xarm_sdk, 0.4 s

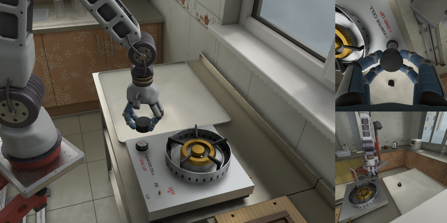R 554 -228 164, 1 0 -100, -54 84 0, 35, tips 19 -25 146, 18 26 146, -18 25 146, -18 -24 146. Base. Camera 11 -777 775, 62 52 -59, 65 -76 3
arm.set_servo_cartesian([554.0, -228.2, 164.3, 180.0, 0.4, -147.2])
arm.set_gripper_position(236)
arm.move_thumb(18.8, -24.6, 146.4)
arm.move_index(18.4, 26.4, 146.2)
arm.move_middle(-18.4, 25.2, 146.1)
arm.move_ring(-18.4, -23.6, 146.2)
base.move(0.0, 0.0, 0.0)

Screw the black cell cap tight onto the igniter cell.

arm.set_servo_cartesian([541.1, -233.0, 158.3, 179.9, -0.1, -147.3])
arm.set_gripper_position(139)
arm.move_thumb(18.8, -16.1, 143.7)
arm.move_index(18.4, 13.6, 142.4)
arm.move_middle(-18.4, 12.4, 142.3)
arm.move_ring(-18.4, -11.0, 141.7)
base.move(-0.2, 0.0, 0.0)
